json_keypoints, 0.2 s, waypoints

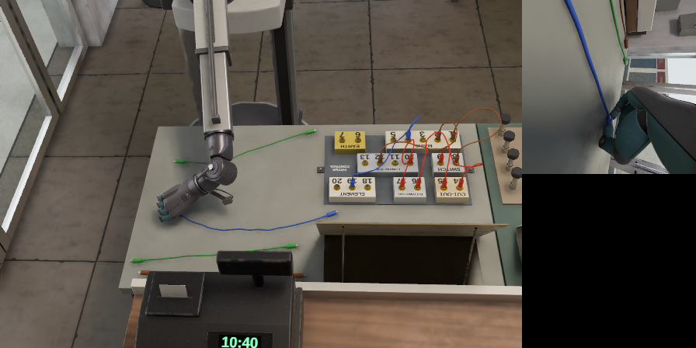R 720 -58 -2, -38 -63 -68, 85 -52 1, 0, tips 17 38 104, 18 65 105, 6 36 87, -8 31 78, -19 32 70. Base. Camera 1809 494 1484, -63 -15 -76, -13 99 -9
{"arm": {"points": [765.4, 17.2, 79.8, 711.5, -52.8, -2.1, 728.6, -63.2, -1.9], "thumb": [17.3, 38.1, 103.7], "index": [17.9, 64.8, 104.9], "middle": [6.2, 36.2, 86.6], "ring": [-8.3, 31.1, 77.9], "little": [-18.5, 31.9, 70.3]}, "base": [0.0, 0.0, 0.000]}

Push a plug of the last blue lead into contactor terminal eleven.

{"arm": {"points": [764.9, 17.1, 76.4, 710.6, -52.4, -5.5, 727.9, -63.0, -5.5], "thumb": [17.3, 39.3, 103.7], "index": [17.9, 63.4, 104.9], "middle": [6.2, 36.1, 86.9], "little": [-17.8, 32.3, 69.7]}, "base": [0.1, 0.1, 0.000]}
